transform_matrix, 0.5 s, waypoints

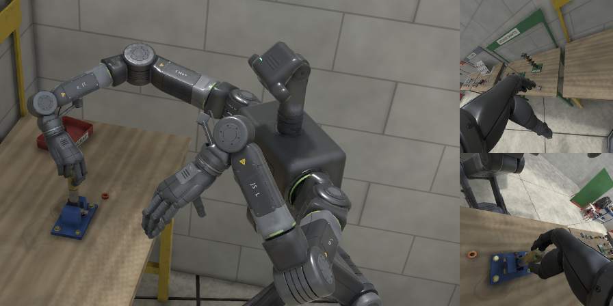R 481 -321 160, -1 -1 -100, -34 94 0, 22, tips 14 28 124, 24 65 125, 5 64 125, -10 42 56, -22 42 51. L 418 244 458, 0 0 -100, -100 0 0, 96, tips 15 12 123, 21 -106 124, 4 -106 125, -13 -107 122, -28 -104 102. Base. Camera 852 1203 1381, -40 -71 -58, -90 43 10
right matrix: -0.939 -0.344 -0.007 0.481 -0.344 0.939 -0.007 -0.321 0.009 -0.004 -1.000 0.160; gripper: 0.022; thumb: 0.014 0.028 0.124; index: 0.024 0.065 0.125; middle: 0.005 0.064 0.125; ring: -0.010 0.042 0.056; little: -0.022 0.042 0.051
left matrix: 0.001 -1.000 -0.004 0.418 -1.000 -0.001 -0.004 0.244 0.004 0.004 -1.000 0.458; gripper: 0.096; thumb: 0.015 0.012 0.123; index: 0.021 -0.106 0.124; middle: 0.004 -0.106 0.125; ring: -0.013 -0.107 0.122; little: -0.028 -0.104 0.102
base: 0.000 0.000 0.000

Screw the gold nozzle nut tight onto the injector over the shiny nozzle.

right matrix: -0.736 -0.677 0.000 0.481 -0.677 0.736 -0.008 -0.321 0.006 -0.006 -1.000 0.160; gripper: 0.020; thumb: 0.015 0.027 0.124; index: 0.025 0.065 0.125; middle: 0.005 0.065 0.125; ring: -0.011 0.043 0.056; little: -0.021 0.042 0.051
left matrix: 0.001 -1.000 -0.004 0.418 -1.000 -0.001 -0.004 0.245 0.004 0.004 -1.000 0.458
base: 0.000 0.000 -0.001
